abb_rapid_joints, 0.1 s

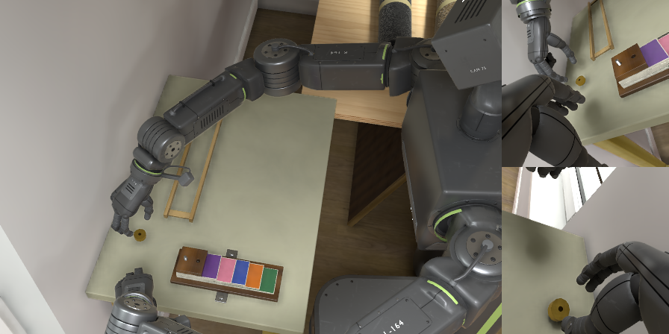R joints 78 16 -82 63 77 -52 0, 650 5 57, 0 0 -100, 69 72 0, 36, tips 13 15 104, 20 64 105, 5 64 105, -8 34 56, -18 33 50. L joints 87 44 -94 68 127 -62 -65, 598 197 88, 1 -7 -100, -20 98 -7, 81, tips 13 10 103, 18 -89 104, 3 -90 105, -11 -90 102, -24 -88 86. Torso joints 667. Base. Camera 414 655 1117, 1 -60 -80, -100 -3 1
T_ROB_R: MoveAbsJ [77.9,15.8,-81.8,63.0,77.2,-51.9,0.2], vmax, fine, tool0;
T_ROB_R: g_MoveTo 36.5;
T_ROB_R: Set_thumb [13.0,14.7,104.3];
T_ROB_R: Set_index [19.7,63.6,105.5];
T_ROB_R: Set_middle [5.5,63.9,105.1];
T_ROB_R: Set_ring [-8.4,33.7,55.9];
T_ROB_R: Set_little [-18.1,32.7,49.8];
T_ROB_L: MoveAbsJ [86.9,43.7,-93.8,68.4,127.2,-62.2,-65.1], vmax, fine, tool0;
T_ROB_L: g_MoveTo 80.6;
T_ROB_L: Set_thumb [12.6,10.3,103.3];
T_ROB_L: Set_index [17.7,-89.1,104.2];
T_ROB_L: Set_middle [3.3,-89.6,105.2];
T_ROB_L: Set_ring [-10.5,-90.1,102.1];
T_ROB_L: Set_little [-23.6,-87.9,85.7];
Set_torso [666.8];
Set_base [0.0,0.0,0.0];

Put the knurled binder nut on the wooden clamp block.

T_ROB_R: MoveAbsJ [76.0,15.2,-82.2,61.6,76.3,-50.1,-0.4], vmax, fine, tool0;
T_ROB_R: g_MoveTo 34.6;
T_ROB_R: Set_thumb [12.9,15.4,104.3];
T_ROB_R: Set_index [19.7,62.9,105.5];
T_ROB_R: Set_middle [5.5,62.8,105.1];
T_ROB_R: Set_ring [-8.4,33.8,54.9];
T_ROB_R: Set_little [-17.9,32.7,49.6];
Set_base [-0.1,0.2,0.0];
